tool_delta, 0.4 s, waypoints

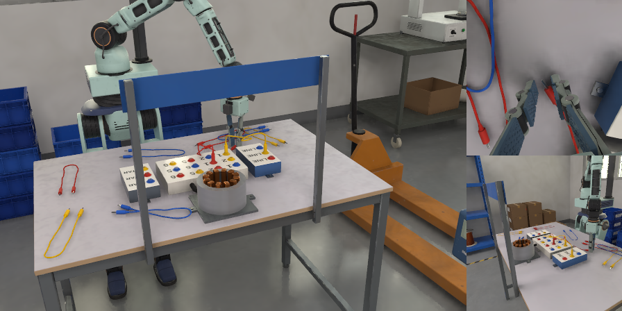R -12 722 1734, 0 100 0, 77 0 -63, 24. Base. Camera 1546, -1 41 91, 100 3 0

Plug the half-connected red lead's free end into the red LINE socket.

R499500497500500499500 B500500500
